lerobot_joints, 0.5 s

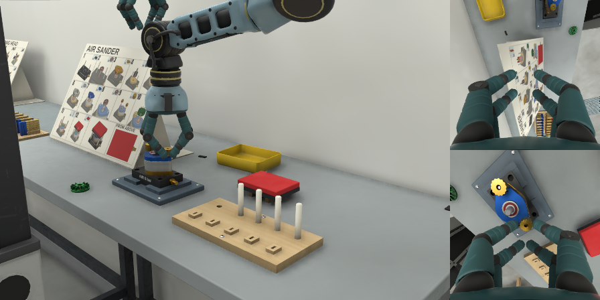R joints 62 27 -112 120 -130 75 -43, 245 -45 974, -1 1 -100, 83 -56 -2, 21, tips 18 -17 131, 19 19 131, -19 9 128, -19 -8 128. L joints 103 60 -101 129 -85 87 -118, 372 191 1213, 0 0 -100, -99 10 0, 26, tips 19 21 131, 19 -21 131, -19 -21 131, -19 21 131. Torso joints 930. Base. Camera -324 -785 1258, 67 68 -29, 71 -70 -1
{"right_j1.pos": 62.0, "right_j2.pos": 26.6, "right_j3.pos": -112.0, "right_j4.pos": 119.6, "right_j5.pos": -129.6, "right_j6.pos": 74.7, "right_j7.pos": -43.1, "right_grip.pos": 19, "right_thumb_x.pos": 18.3, "right_thumb_y.pos": -17.5, "right_thumb_z.pos": 130.6, "right_index_x.pos": 18.6, "right_index_y.pos": 19.4, "right_index_z.pos": 130.9, "right_middle_x.pos": -18.6, "right_middle_y.pos": 9.4, "right_middle_z.pos": 127.7, "right_ring_x.pos": -18.6, "right_ring_y.pos": -8.2, "right_ring_z.pos": 127.8, "left_j1.pos": 103.0, "left_j2.pos": 60.2, "left_j3.pos": -100.6, "left_j4.pos": 128.6, "left_j5.pos": -84.7, "left_j6.pos": 86.5, "left_j7.pos": -118.3, "left_grip.pos": 24, "left_thumb_x.pos": 18.7, "left_thumb_y.pos": 21.2, "left_thumb_z.pos": 130.9, "left_index_x.pos": 18.6, "left_index_y.pos": -21.4, "left_index_z.pos": 131.0, "left_middle_x.pos": -18.6, "left_middle_y.pos": -20.7, "left_middle_z.pos": 131.2, "left_ring_x.pos": -18.6, "left_ring_y.pos": 21.1, "left_ring_z.pos": 130.8, "t1.pos": 930.4, "forward.pos": 0.0, "left.pos": 0.0, "turn_left.pos": 0.0}

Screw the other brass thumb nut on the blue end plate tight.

{"right_j1.pos": 76.2, "right_j2.pos": 19.9, "right_j3.pos": -122.7, "right_j4.pos": 116.1, "right_j5.pos": -120.0, "right_j6.pos": 64.6, "right_j7.pos": -112.0, "right_grip.pos": 20, "right_thumb_x.pos": 18.2, "right_thumb_y.pos": -19.1, "right_thumb_z.pos": 130.7, "right_index_x.pos": 18.6, "right_index_y.pos": 19.4, "right_index_z.pos": 130.9, "right_middle_x.pos": -18.6, "right_middle_y.pos": 18.2, "right_middle_z.pos": 129.8, "right_ring_x.pos": -18.6, "right_ring_y.pos": -18.2, "right_ring_z.pos": 130.0, "left_j1.pos": 103.0, "left_j2.pos": 60.2, "left_j3.pos": -100.5, "left_j4.pos": 128.6, "left_j5.pos": -84.7, "left_j6.pos": 86.6, "left_j7.pos": -118.3, "left_grip.pos": 23, "left_thumb_x.pos": 18.5, "left_thumb_y.pos": 20.5, "left_thumb_z.pos": 131.2, "left_index_x.pos": 18.6, "left_index_y.pos": -21.5, "left_index_z.pos": 131.0, "left_middle_x.pos": -18.6, "left_middle_y.pos": -20.4, "left_middle_z.pos": 131.1, "left_ring_x.pos": -18.6, "left_ring_y.pos": 20.5, "left_ring_z.pos": 130.8, "t1.pos": 930.3, "forward.pos": 0.1, "left.pos": 0.0, "turn_left.pos": 0.0}
